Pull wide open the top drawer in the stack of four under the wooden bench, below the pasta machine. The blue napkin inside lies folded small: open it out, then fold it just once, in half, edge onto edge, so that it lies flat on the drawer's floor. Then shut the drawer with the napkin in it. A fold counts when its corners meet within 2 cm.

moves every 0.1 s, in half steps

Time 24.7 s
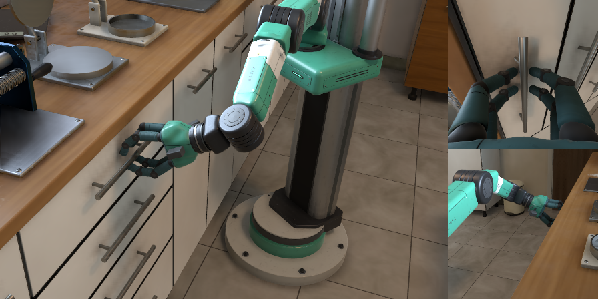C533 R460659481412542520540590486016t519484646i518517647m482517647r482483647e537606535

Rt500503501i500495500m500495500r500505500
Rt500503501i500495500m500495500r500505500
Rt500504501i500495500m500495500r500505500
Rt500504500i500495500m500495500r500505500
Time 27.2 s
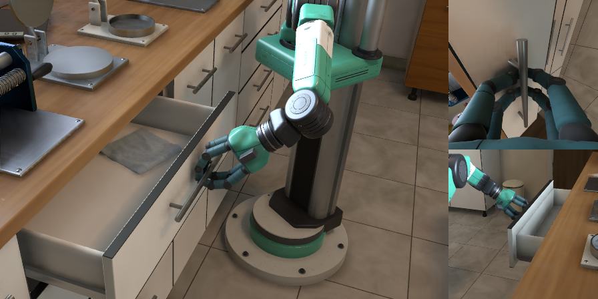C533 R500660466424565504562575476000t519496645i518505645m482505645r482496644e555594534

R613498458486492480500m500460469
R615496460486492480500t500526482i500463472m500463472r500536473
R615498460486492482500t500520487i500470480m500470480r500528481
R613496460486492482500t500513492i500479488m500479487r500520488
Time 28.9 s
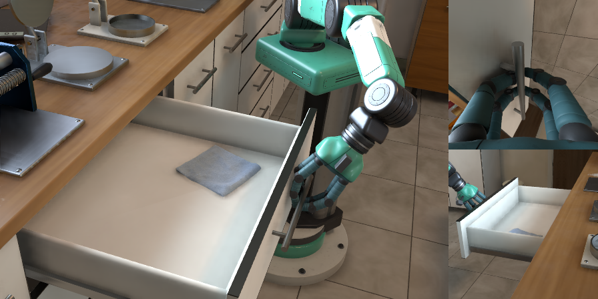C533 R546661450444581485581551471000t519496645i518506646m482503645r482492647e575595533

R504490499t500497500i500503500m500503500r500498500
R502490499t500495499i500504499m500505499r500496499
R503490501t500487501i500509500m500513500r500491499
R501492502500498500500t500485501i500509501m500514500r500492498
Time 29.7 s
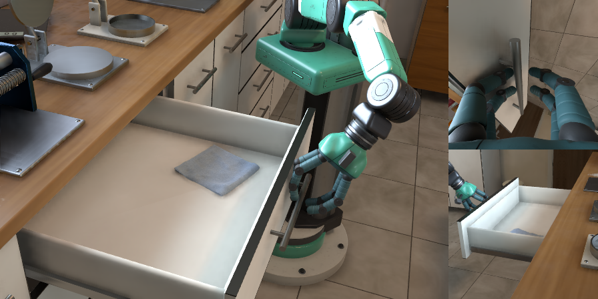C533 R547659450444581483582550472025t518476646i518517647m482519647r482479646e576593534

Rt500512497i500484494m500485494r500515495
R503490501500500494500t501522492i500471486m500473487r500528488
R515472501496500484500t500524489i500468481m500470483r500533482
R527446504492500475500t500512495i500484491m500486493r500524489
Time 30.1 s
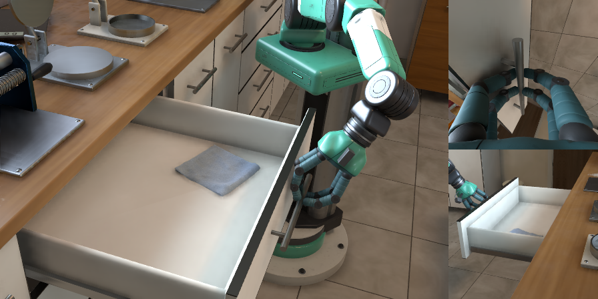C533 R548658450447583483583547471002t519487644i518505642m482505641r482485644e575591535

R529412514492500469500t500506497i500491495m500497499r500515494
R517380532497504465500t500503498i500495498m500501501r500507498
R490380551505506464500i500498500m500505504r500502500
R459422561512510465500t500492504i500516505m500514506r500490504
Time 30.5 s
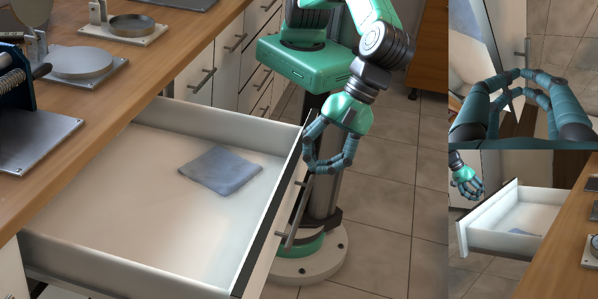C533 R551641454464592482590529468000t519489643i518503642m482506642r482492642e571576541

R441444574511516468500
R456468558509514479500
R478492526
Rt500499500i500502501
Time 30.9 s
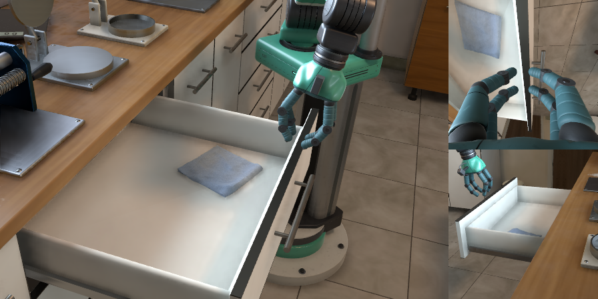C533 R543633465477597489591517462019t519482647i518517646m482517646r482483646e563567547

R500502500500500500500
hold
hold
R484500515500506496500
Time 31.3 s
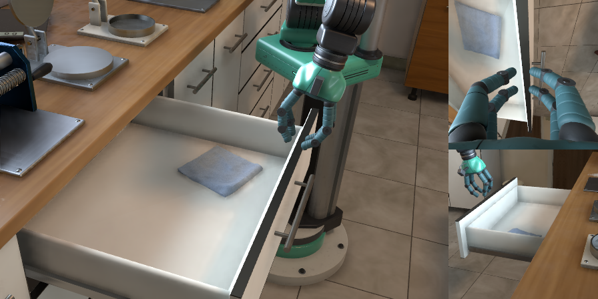C533 R543633465478597489591517462021t519482647i518518647m482518647r482482646e562567547

R465502533503512490500
R442502555504520483500
R432504567507524480500
R423508573507526478500
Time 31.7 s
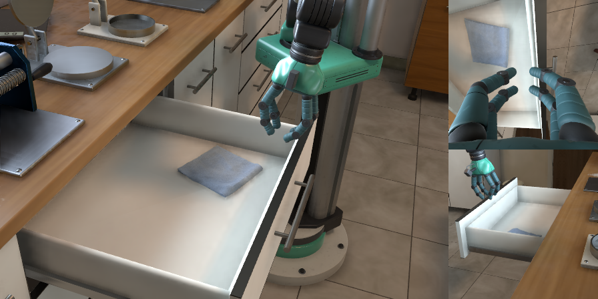C533 R536634472484598493588511454021t519482647i518518647m482518647r482482646e555562552

R419516574507526480500
R421526567506522483500
R425538561505518485500
R430548551503512490500
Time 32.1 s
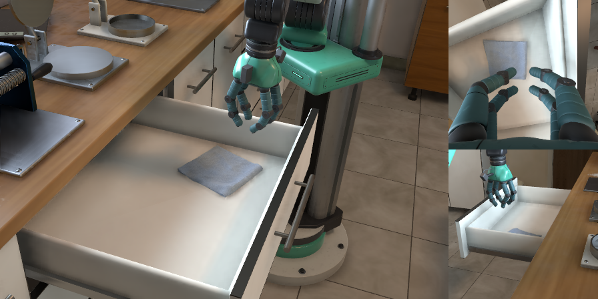C533 R519639487497600499580501440021t519482647i518518647m482518647r482482646e544558557

R434556545502508495500
R439564537
R443566531
R445568530
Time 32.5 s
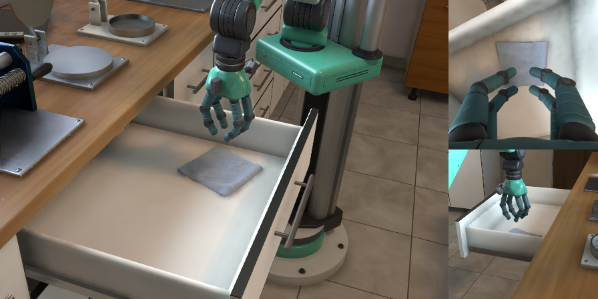C533 R507650495500600500578500437021t519482647i518518647m482518647r482482646e537560559

R446566527
R456552524
R468538517
R482520509
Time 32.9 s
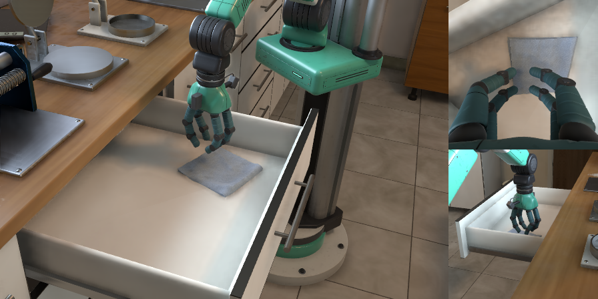C533 R498661500500600500578500437021t519482647i518518647m482518647r482482646e531564559

hold
hold
hold
R502518499
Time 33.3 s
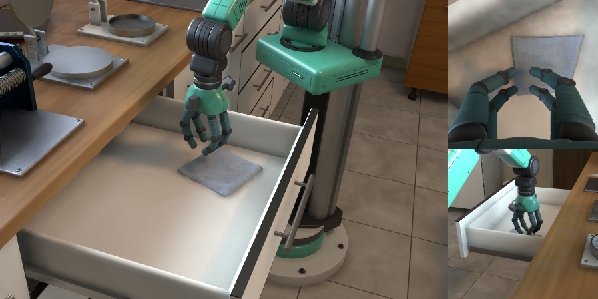C533 R497662500500600500578500437021t519482647i518518647m482518647r482482646e530564558

R504534499500498500500
R504546499
R504540499
R502532499
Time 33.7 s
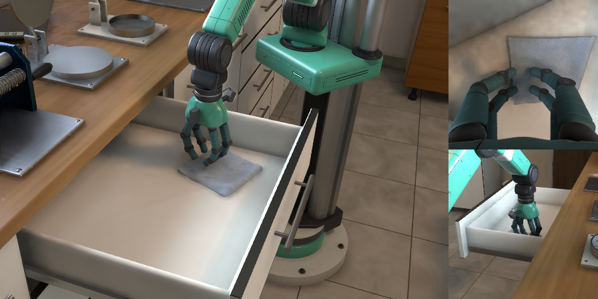C533 R498670500500600500578500438021t519482647i518518647m482518647r482482646e529567556

R502524499
hold
R500506500
Rr500499501
Rm500501500
hold
Rt500504500i500495500m500495500r500504500
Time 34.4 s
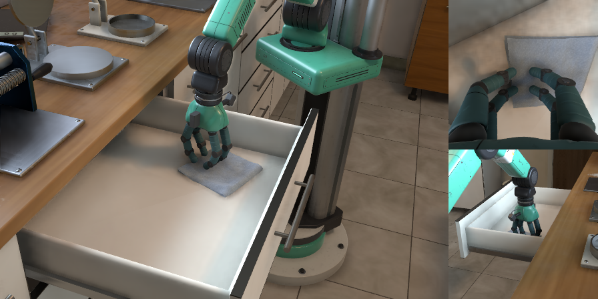C533 R498672500500600500578500438020t519482646i518518647m482518646r482482646e529568556

Rm500495500
Rt500504500i500495500r500504500
Rt500504500i500495500m500495500r500504500
Rt500504500i500495500m500495500r500504500
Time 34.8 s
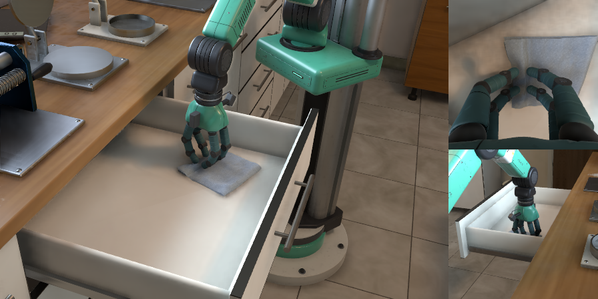C533 R498672500499600500578500438010t519487646i518513647m482513647r482487646e529569556

Rt500504500i500495500m500495500r500504500
Rt500504500i500495500m500495500r500504500
Rt500505500i500494500m500495500r500504500
Rt500505500i500494499m500494499r500505500
Rt500500499i500498499m500493499r500506500
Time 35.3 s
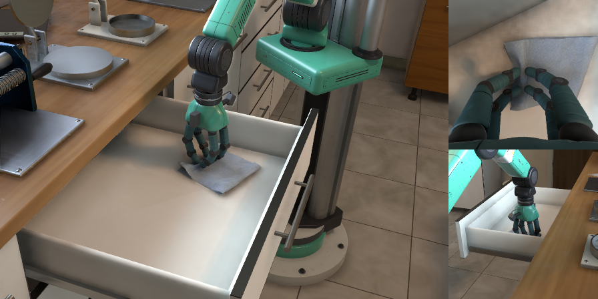C533 R498671500500600500578500438005t519489648i518511648m482508647r482491647e529568556

Rt500500499m500494500r500505500
Rm500494499r500506499
Rt500503499i500495498m500496498r500504498
Rt500507498i500490496m500491495r500510496
Rt500509497i500487495m500488494r500512494
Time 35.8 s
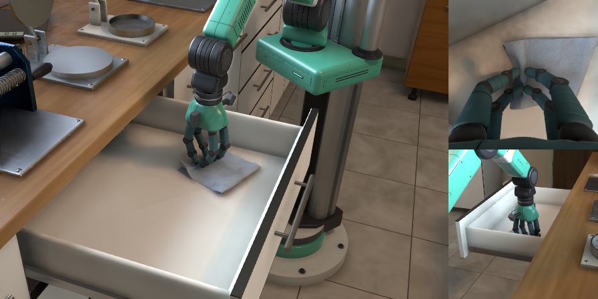C533 R498671500499600500578500438005t519489647i518510647m482507647r482491647e529568556

Rt500508497
Ri500488495
Rr500512495
hold
hold
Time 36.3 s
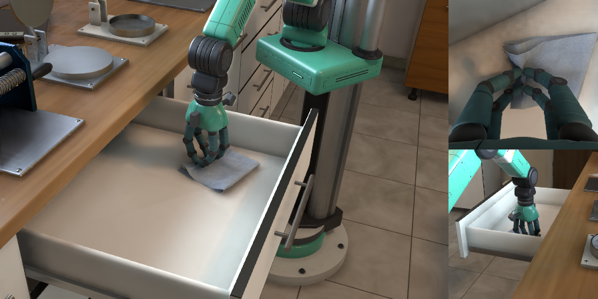C533 R498672500499600500578500438000t519491646i518507646m482506647r482491647e529568556

R504490499
R507472495
R510454492
R513446489
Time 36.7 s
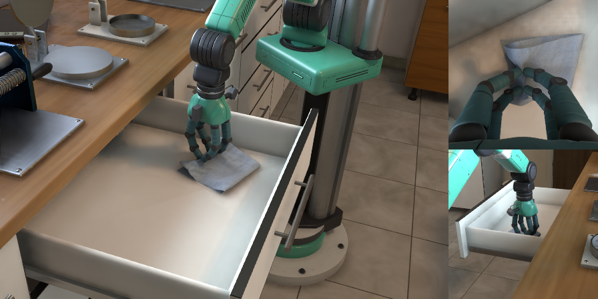C533 R500666499500600500578500438000t519491646i518507646m482506647r482492647e530566557

R518442485
R523442482
R523450482
R518464486
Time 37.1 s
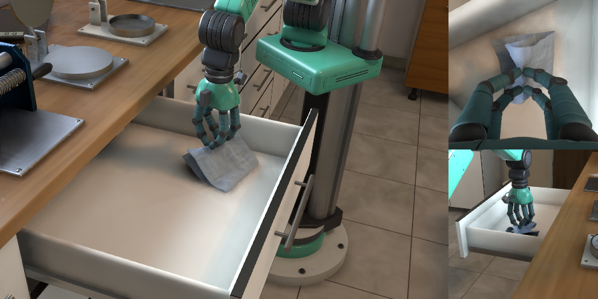C533 R504655495500600500578500438000t519491646i518507646m482506647r482492647e534563558

R510480492
hold
hold
hold
R489518511500496500500
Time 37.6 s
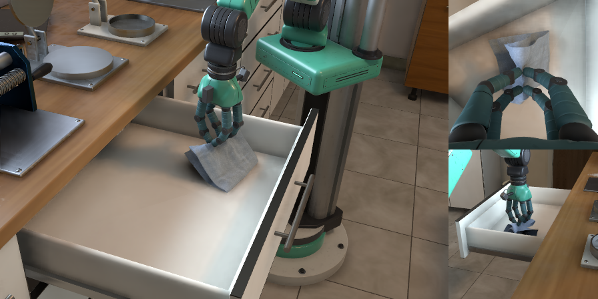C533 R504654495500600500578500438000t519491646i518507646m482506647r482492647e535562558

R476534520500492500500
R465548531500490500500
R463550532500490500500
R472552528500492500500
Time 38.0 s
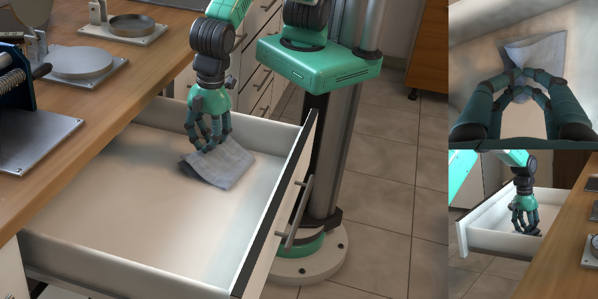C533 R498663500500600500582500443000t519491646i518507646m482506647r482492647e531564558

R479548519
R487544510500498500500
R491536505
R495524504
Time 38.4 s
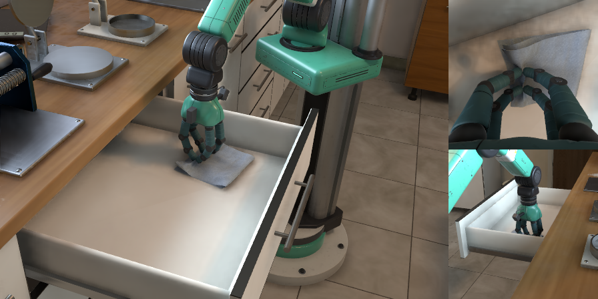C533 R496671502500600500583500444000t519491646i518507646m482506647r482492647e528567557

hold
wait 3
Rt500502498i500495497m500493496r500507496
Rt500496500i500504500m500503499r500498499
Rt500492501i500510501m500510500r500492500
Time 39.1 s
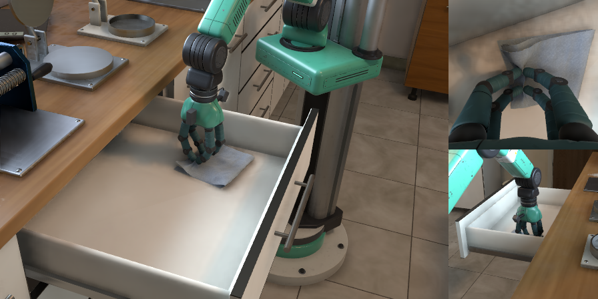C533 R496671502500600500583500444002t519489646i518508646m482508646r482491646e527567557

Rt500491501i500511501m500511500r500491500
Rt500495501
Rt500497500
Ri500501500
hold
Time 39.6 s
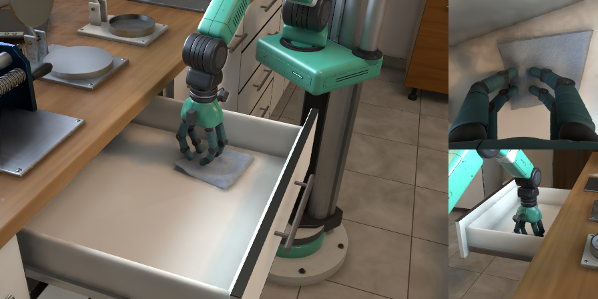C533 R496671502500600500583500444019t519482646i518517647m482518647r482483646e527567557

hold
Rt500501500
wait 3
R500484500
R500468500
R500460500
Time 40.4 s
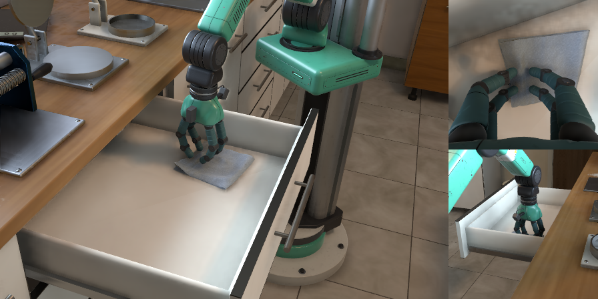C533 R496669502500600500583500444018t519483646i518518647m482518647r482483646e528566558

R500466500
R500480500
R500492500
hold
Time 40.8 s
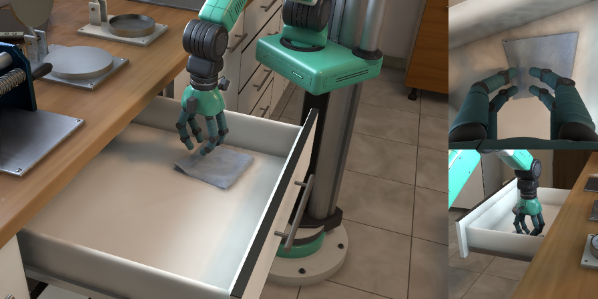C533 R496664502500600500583500444018t519483646i518518647m482518647r482482646e529564559

hold
R497510499500494500500
R495522498500488500500
R494532496500486500500
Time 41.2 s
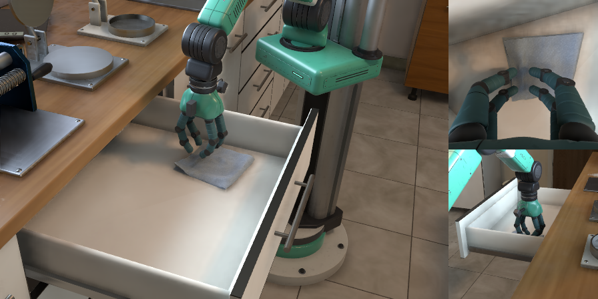C533 R495667502500600500586500448018t519483646i518518647m482518647r482482646e528565559

R495532498500488500500
R497528499500492500500
R500522500
R500512500
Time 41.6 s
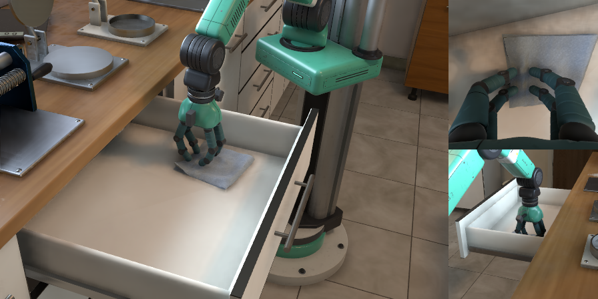C533 R494672502500600500588500452018t519483646i518517646m482518647r482483646e527568557

R500504500
R500504500t500499500
hold
Rr500500501
Rt500499501
R500504500m500499500
R500506500
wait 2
Rt500505500i500495500m500495500r500505500
hold
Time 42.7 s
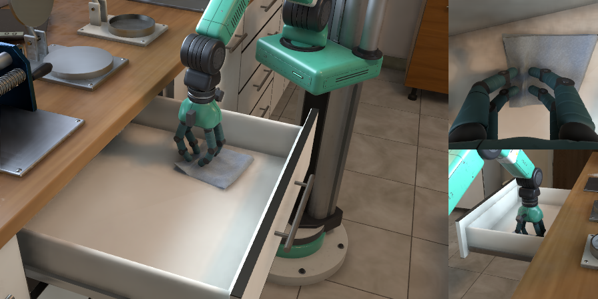C533 R494672502500600500588500452014t519485647i518515647m482515647r482485646e527568557

Rt500505500m500495500r500505500
Rt500505500i500495500m500495500r500505500
Rt500505500i500495500m500495500
Rt500505500i500495500m500495500r500504500
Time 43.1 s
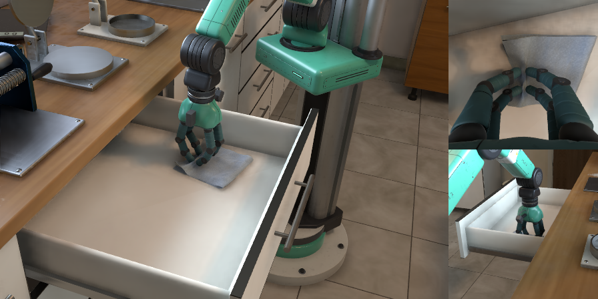C533 R494672502500600500588500452006t519490647i518512647m482511647r482490646e527568557

Rt500506500i500494500m500494500r500505500
Rt500501499i500499499m500494499r500505500
Rm500494499r500505500
Rm500493499r500506500
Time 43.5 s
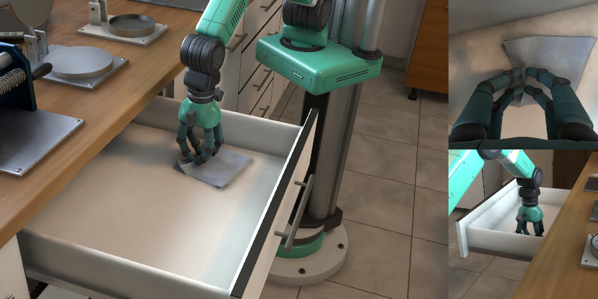C533 R494671502500600500588500453006t519490647i518512647m482509648r482493647e527568557

Rt500502499i500497499m500496498r500503499
Rt500506498i500492497m500491496r500508496
Rt500509497i500488496m500487494r500511494
Rm500487494
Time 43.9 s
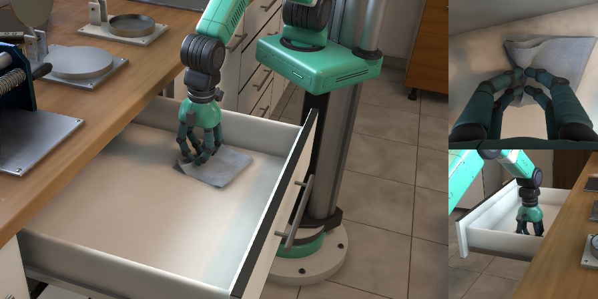C533 R494672502500600500588500453000t519493646i518509646m482508647r482493647e527568557

hold
Ri500491496
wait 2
R504490499
R507472497
R512454493
R516444492
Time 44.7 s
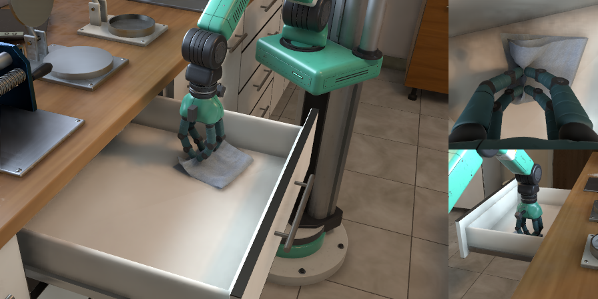C533 R496667501500600500588500452000t519493646i518509646m482508647r482493647e528566558

R521442488
R527444485
R525454488
R520464490
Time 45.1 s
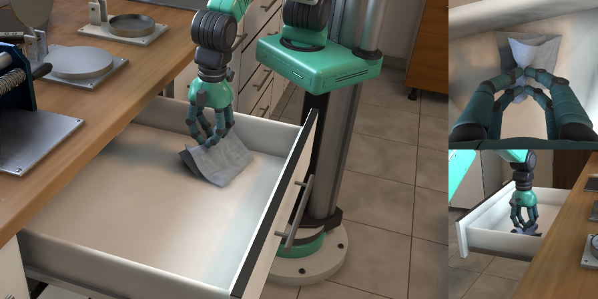C533 R500656499500600500588500452000t519493646i518509646m482508647r482493647e532562559

R510480494
hold
hold
hold
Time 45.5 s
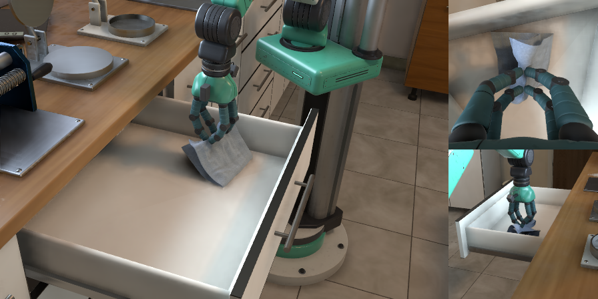C533 R502654498500600500588500452000t519493646i518509646m482508647r482493647e533561560

hold
R486516508
R470532516500498500500
R457548523
R456552524500498500500
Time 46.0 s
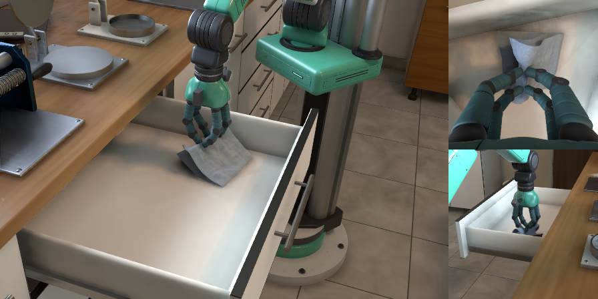C533 R497659500500600500588500453000t519493646i518509646m482508647r482493647e530563560

R465552520500498500500
R473548515
R486544508
R491536504
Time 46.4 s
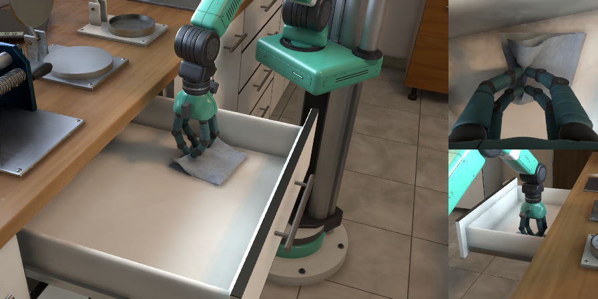C533 R491669504500600500589500454000t519493646i518509646m482508647r482493647e526567559

R494522502
R498510501
hold
hold
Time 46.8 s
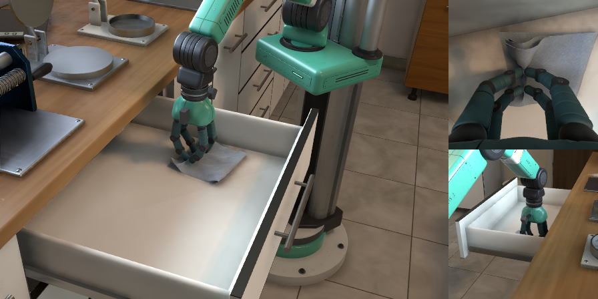C533 R491671504500600500589500454000t519493646i518509646m482508647r482493647e525569558

R500500500
hold
Rt500502498i500495497m500492496r500507496
Rt500496500i500502500m500501499r500498499
Rt500491501i500506501m500507500r500492500
Rt500491501i500508501m500509500r500491500
Ri500506501
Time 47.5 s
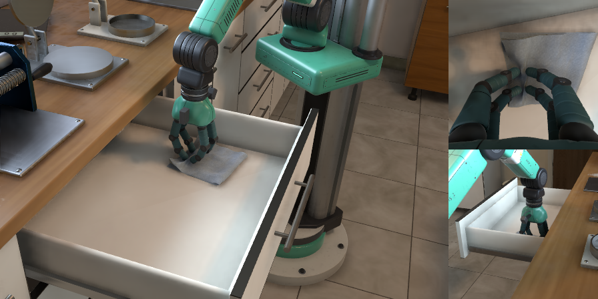C533 R491671504500600500589500454009t519487647i518512646m482511647r482489646e525568558

Rm500504500
Rm500501500
hold
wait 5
R500484500
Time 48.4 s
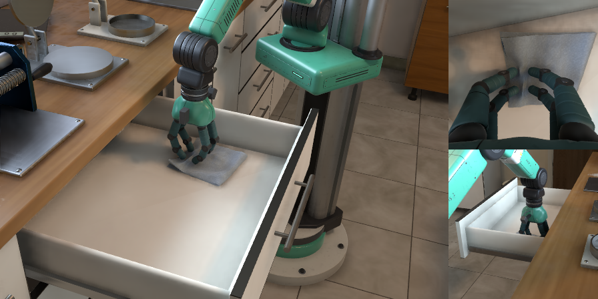C533 R491671504500600500589500454017t519483647i518516647m482516647r482484646e525568558

R500468500
R500460500
R501468502
R500482500
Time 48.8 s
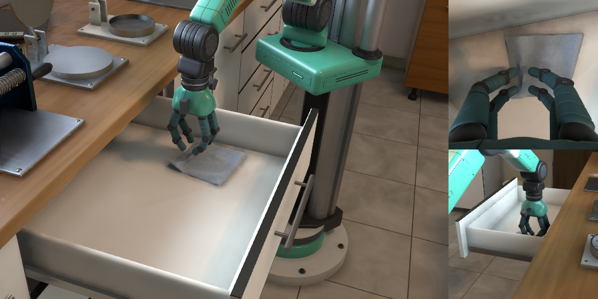C533 R491665504500600500589500454017t519483647i518516647m482516647r482484646e526566560

R500492500
hold
R500500500
hold
R500508500
R501520502
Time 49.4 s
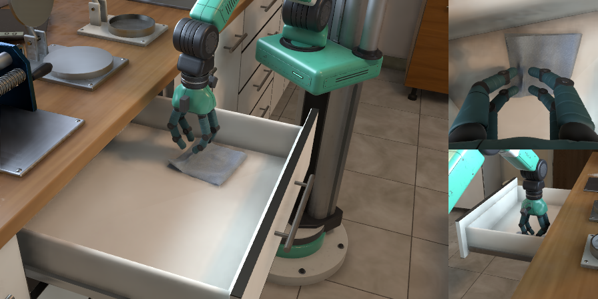C533 R491664504500600500589500454017t519483647i518516647m482516647r482484646e526565560

R501530504
R499530503
R498526501
R500522500
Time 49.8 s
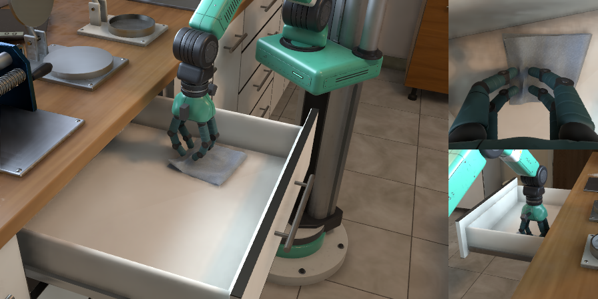C533 R491670504500600500589500454017t519483647i518516647m482516647r482484646e525568559

R500516500
hold
hold
Rt500505500i500495500m500495500r500504501
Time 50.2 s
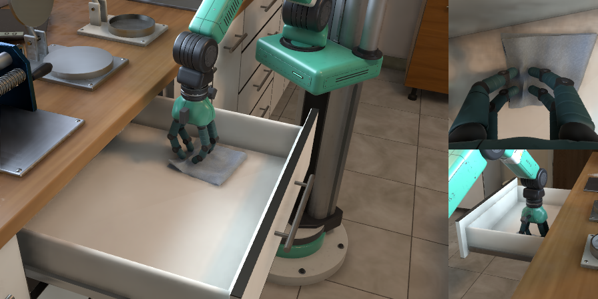C533 R491672504500600500589500454017t519484647i518516647m482516647r482484646e525568558

hold
Rt500505500i500495500m500495500r500504500
Rt500505500i500494500m500495500r500505500
Rt500505500i500494500m500495500r500505500
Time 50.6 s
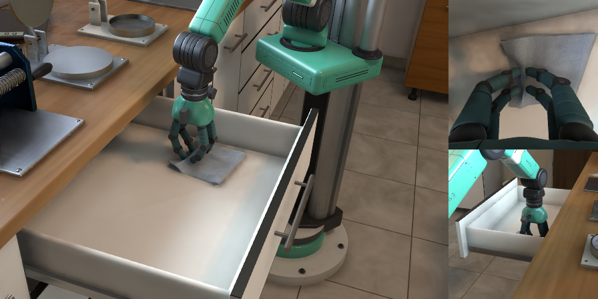C533 R491672504500600500589500454006t519489647i518511647m482511647r482488647e525568558

Rt500505500i500494500m500495500r500505500
Ri500498499m500494500r500505500
Rt500501499m500494500r500506500
Rm500493499
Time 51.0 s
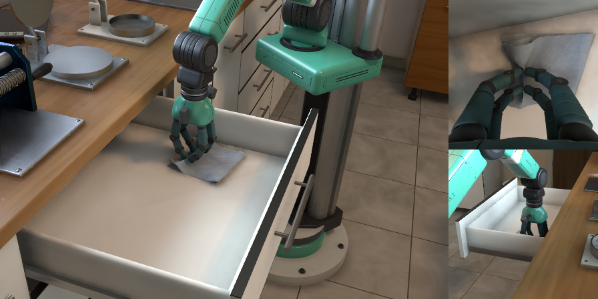C533 R491671504500600500589500454003t519491647i518510647m482507648r482491648e525568558

Rm500495499r500507499
Rt500505499i500495498m500493497r500507497
Rt500508497i500490496m500488494r500512494
Rt500509496i500489495m500486493r500513493
hold
Rt500508497
hold
Ri500489496
hold
R504496500
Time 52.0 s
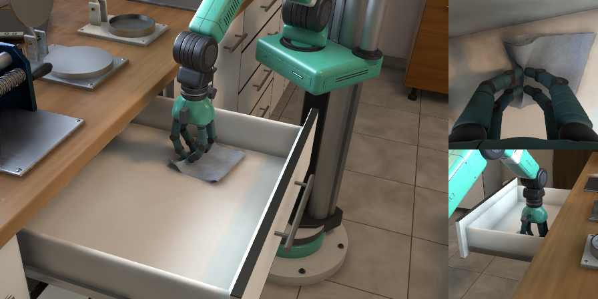C533 R491671504500600500589500454001t519492647i518509647m482507648r482491647e525568558

R507480497
R513462495
R518450491
R522452489
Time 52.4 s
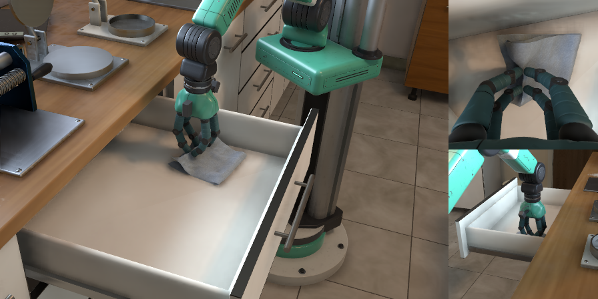C533 R493666503500600500589500454000t519492647i518509647m482507648r482491647e527565559

R521462488
R518476491
R509488495
hold
